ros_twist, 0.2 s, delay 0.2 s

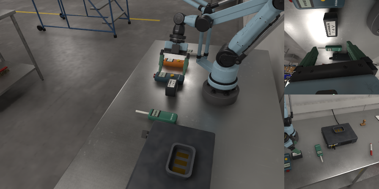R 186 -118 991, 33 28 -90, -79 61 -10, 94. Camera 587 515 1491, -28 -71 -65, -91 42 -7

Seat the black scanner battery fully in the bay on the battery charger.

twist: {linear: {x: -0.013, y: -0.011, z: -0.015}, angular: {x: 0.07, y: 0.03, z: -0.05}}
gripper: {position: 0.094}
